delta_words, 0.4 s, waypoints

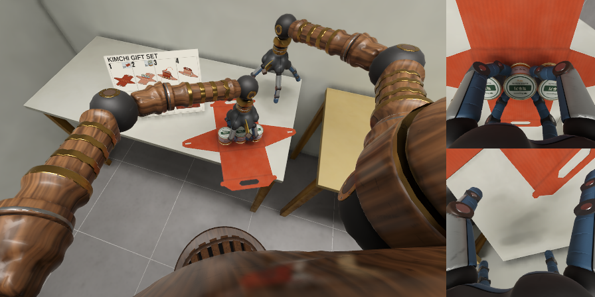R 238 720 781, 0 100 0, -13 0 99, 195, tips 0 -110 179, 143 0 160, 0 109 179, -140 0 162. L 80 781 523, 0 100 1, -61 0 -79, 61, tips 0 39 178, 41 0 178, 0 -41 178, -40 0 178. Base. Camera 1621, 0 87 49, 100 0 0

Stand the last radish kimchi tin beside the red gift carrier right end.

R right 0t500500499i501500499m500501500r494500495 L down 1 tipaway 0 close 6t500512505i521501507m500494504r479501507 B500500500
